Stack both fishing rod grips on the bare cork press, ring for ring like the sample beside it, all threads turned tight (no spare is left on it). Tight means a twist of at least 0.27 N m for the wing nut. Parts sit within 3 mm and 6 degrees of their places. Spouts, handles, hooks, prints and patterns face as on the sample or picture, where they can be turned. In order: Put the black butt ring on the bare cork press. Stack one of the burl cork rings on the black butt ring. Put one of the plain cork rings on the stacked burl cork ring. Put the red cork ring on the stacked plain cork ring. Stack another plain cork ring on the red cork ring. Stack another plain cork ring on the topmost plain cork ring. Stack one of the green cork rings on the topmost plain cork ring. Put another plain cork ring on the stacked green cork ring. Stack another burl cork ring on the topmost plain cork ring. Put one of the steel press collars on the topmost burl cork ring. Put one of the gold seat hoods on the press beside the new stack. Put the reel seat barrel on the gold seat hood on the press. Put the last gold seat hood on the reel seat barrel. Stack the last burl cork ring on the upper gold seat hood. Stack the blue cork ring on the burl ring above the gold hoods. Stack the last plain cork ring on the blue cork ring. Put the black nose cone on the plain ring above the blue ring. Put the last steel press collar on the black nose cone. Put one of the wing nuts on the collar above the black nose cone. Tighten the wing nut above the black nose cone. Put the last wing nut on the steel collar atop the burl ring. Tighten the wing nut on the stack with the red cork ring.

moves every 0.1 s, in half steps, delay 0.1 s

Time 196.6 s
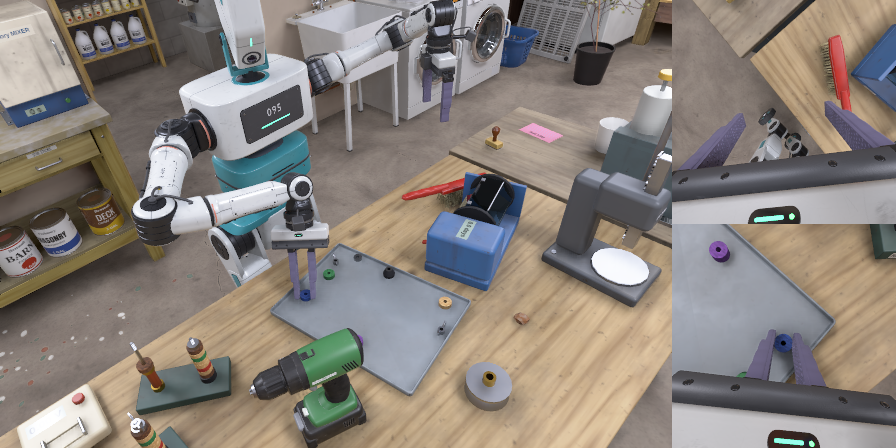C540 R462706426498591458400500504027e397635420 L557654554500600500522500402128e537618619

hold
R498474501
R494448496e489468499
R474434479
R448436462
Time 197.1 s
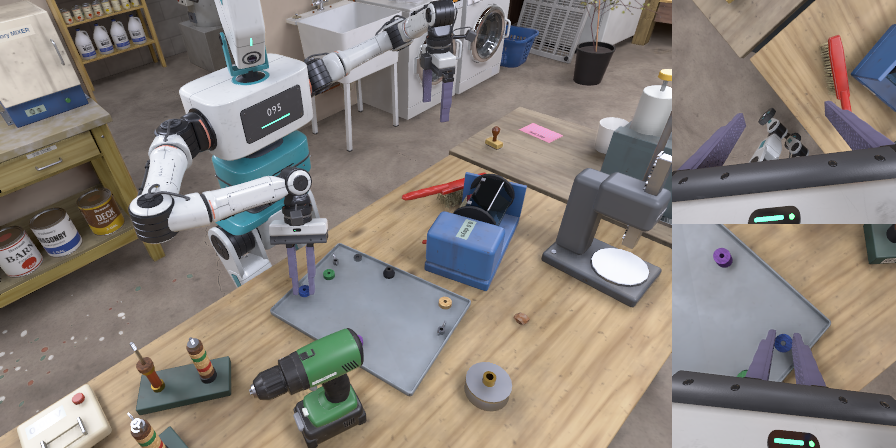C540 R462700426498591458400500504027e396632420 L557654554500600500521500402128e537618620

R430446453500498500500
R424452447
R423454445500498500500
R425456444501498502500
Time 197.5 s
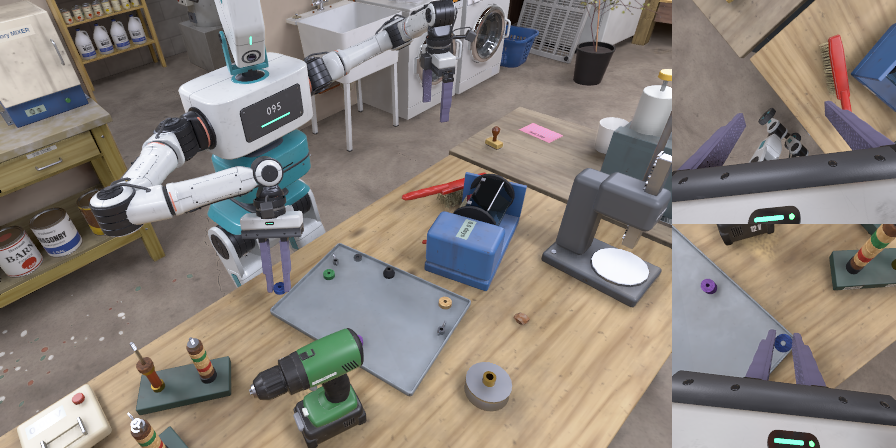C540 R446686414499591458400500502027e372627421 L557654554500600500522500402128e537618620

R423456445501498502500
R423456445498498501500
R423456445498498501500
R423454445
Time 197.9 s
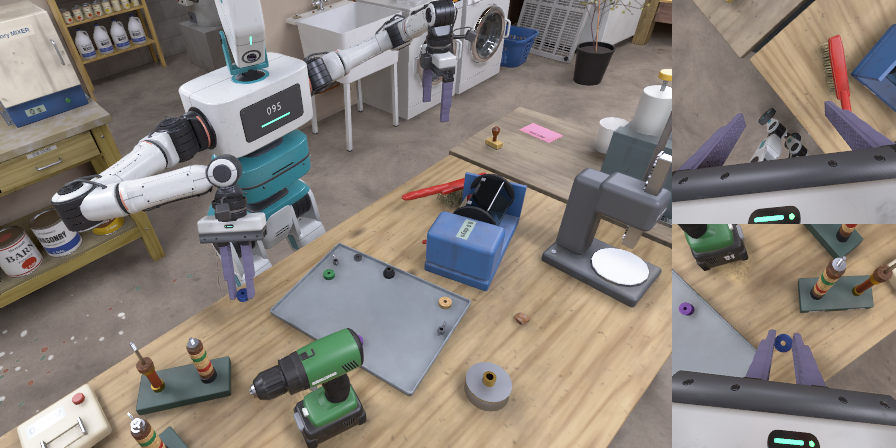C540 R429676401500591458400500500027e353627427 L557654554500600500522500402128e537618620

R423454445501498502500
R423456445
R423458445498498501500
R423458445498498501500
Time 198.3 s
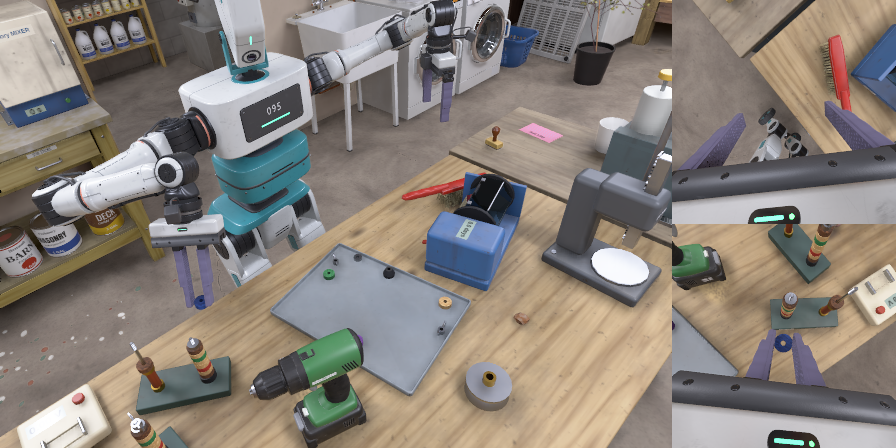C540 R415667391500591458400500499027e344628432 L557654554500600500522500402128e537618620

R421466444498498501500
R421478444
R434492452498498501500
R450502464
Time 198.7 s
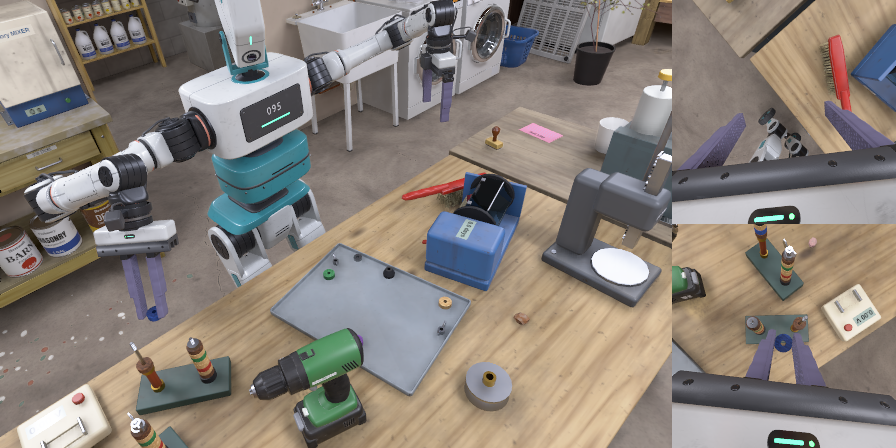C540 R395660377501591458400500497027e334630439 L557654554500600500522500402128e537618620

R473504481
R492502494
hold
hold
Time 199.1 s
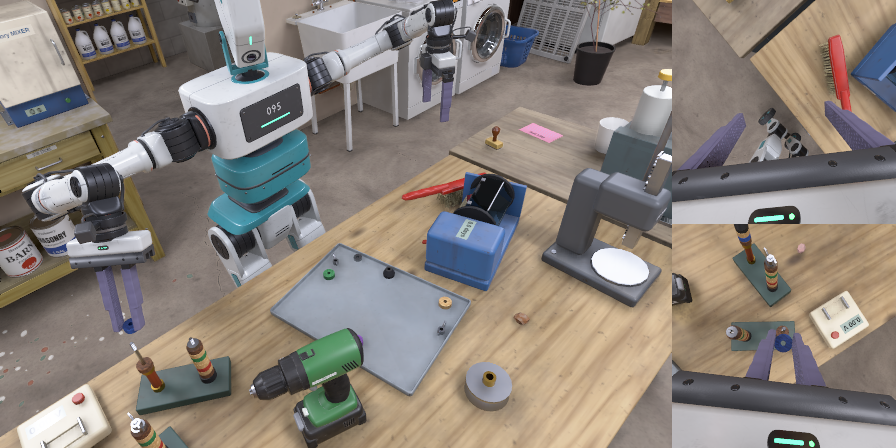C540 R390661373502591458400500497027e333631440 L557654554500600500522500402128e537618620

R502502487
R502506474
R503508470
R502506474
